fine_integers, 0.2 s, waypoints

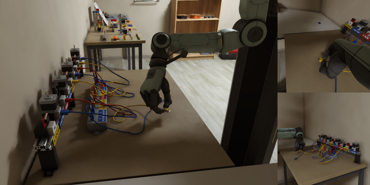R 430 4 26, -17 33 -93, 92 38 -4, 0, tips 22 42 129, 24 68 131, 8 54 76, -14 52 68. Base. Camera 834 571 434, -42 -80 -43, -88 47 -1
43006,385,2575,-15655,-23182,-2546,49,2212,4154,12857,2428,6818,13113,798,5408,7593,-1362,5194,6751,0,0,0

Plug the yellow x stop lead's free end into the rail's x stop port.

44219,1392,2575,-16844,-22365,-2786,0,2415,5852,11957,2751,5267,12162,799,5350,7623,-1360,5136,6740,-8,0,-3
